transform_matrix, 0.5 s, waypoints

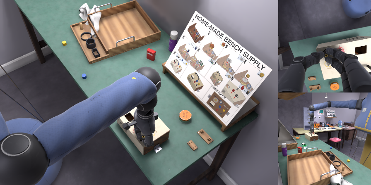R 748 -452 100, -1 0 -100, -14 99 0, 3, tips 0 -13 176, 15 13 178, -15 12 177. Base. Camera 608 -993 1159, 13 58 -80, 98 -22 0
matrix: -0.990 -0.144 -0.010 0.748 -0.144 0.990 0.001 -0.452 0.010 0.003 -1.000 0.100; gripper: 0.003; thumb: 0.000 -0.013 0.176; index: 0.015 0.013 0.178; middle: -0.015 0.012 0.177
base: 0.000 0.000 0.000

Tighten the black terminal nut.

matrix: -0.683 0.731 -0.014 0.744 0.731 0.683 0.000 -0.451 0.009 -0.010 -1.000 0.100; gripper: 0.000; thumb: 0.000 -0.001 0.171; index: 0.015 0.005 0.174; middle: -0.015 0.004 0.174
base: 0.000 0.001 0.000
